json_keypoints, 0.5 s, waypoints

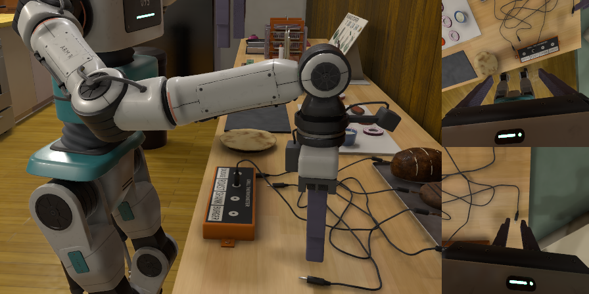R 578 -411 68, 4 1 -100, 1 -100 -1, 30. L 368 -63 318, 0 0 -100, 0 -100 0, 128. Base. Camera 582 -978 438, -23 90 -36, 97 25 0
{"right": {"points": [573.5, -412.3, 187.5, 577.5, -385.9, 67.9, 578.0, -435.7, 67.3]}, "left": {"points": [367.4, -63.2, 438.0, 367.6, -137.2, 318.1, 367.5, 10.8, 318.0]}, "base": [0.0, 0.0, 0.000]}

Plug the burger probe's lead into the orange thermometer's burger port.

{"right": {"points": [592.2, -416.4, 153.7, 585.7, -390.2, 34.2, 581.1, -439.8, 33.9]}, "left": {"points": [367.6, -63.1, 438.0, 367.7, -137.2, 318.0, 367.5, 10.8, 317.9]}}
